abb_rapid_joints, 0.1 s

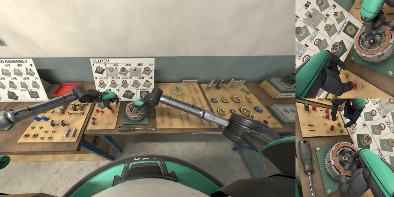R joints 39 29 -67 104 37 -66 27, 392 22 61, -14 -4 -99, 75 65 -13, 5, tips 17 32 107, 18 59 109, 6 45 63, -10 42 57, -22 42 52. L joints 49 64 -74 108 59 -39 13, 446 192 79, -1 0 -100, -80 60 1, 20, tips 15 -22 125, 15 -71 126, 6 -44 75, -10 -40 66, -21 -39 60. Torso joints 411. Base. Head -3 51. Camera 79 -4 595, 62 -3 -78, -5 -100 0
T_ROB_R: MoveAbsJ [39.0,28.7,-66.9,104.1,36.9,-65.7,26.5], vmax, fine, tool0;
T_ROB_R: g_MoveTo 5.3;
T_ROB_R: Set_thumb [17.3,31.7,107.2];
T_ROB_R: Set_index [18.1,59.4,108.6];
T_ROB_R: Set_middle [6.1,44.7,63.2];
T_ROB_R: Set_ring [-9.8,42.1,56.5];
T_ROB_R: Set_little [-22.1,42.0,51.6];
T_ROB_L: MoveAbsJ [48.8,63.6,-74.0,108.4,58.5,-39.5,12.8], vmax, fine, tool0;
T_ROB_L: g_MoveTo 20.2;
T_ROB_L: Set_thumb [15.0,-22.5,124.6];
T_ROB_L: Set_index [15.4,-71.4,125.8];
T_ROB_L: Set_middle [6.1,-43.9,74.6];
T_ROB_L: Set_ring [-9.9,-40.4,66.5];
T_ROB_L: Set_little [-20.8,-39.2,59.8];
Set_torso [410.5];
Set_base [0.0,0.0,0.0];
Set_head [-2.9,50.9];

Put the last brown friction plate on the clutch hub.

T_ROB_R: MoveAbsJ [39.0,28.5,-67.0,103.7,36.7,-65.8,26.6], vmax, fine, tool0;
T_ROB_R: g_MoveTo 9.3;
T_ROB_R: Set_thumb [17.3,28.8,107.2];
T_ROB_R: Set_index [18.1,62.4,108.6];
T_ROB_R: Set_middle [6.1,44.6,63.5];
T_ROB_R: Set_ring [-9.8,42.2,55.0];
T_ROB_R: Set_little [-22.1,42.6,50.6];
T_ROB_L: MoveAbsJ [48.8,63.5,-74.0,108.2,58.6,-39.5,12.6], vmax, fine, tool0;
T_ROB_L: g_MoveTo 20.3;
T_ROB_L: Set_thumb [14.9,-22.4,124.6];
T_ROB_L: Set_index [15.3,-71.3,125.8];
T_ROB_L: Set_middle [6.0,-44.0,74.8];
T_ROB_L: Set_ring [-9.9,-40.6,66.4];
T_ROB_L: Set_little [-21.2,-39.1,59.0];
Set_base [0.1,0.1,0.0];
Set_head [-3.0,50.8];
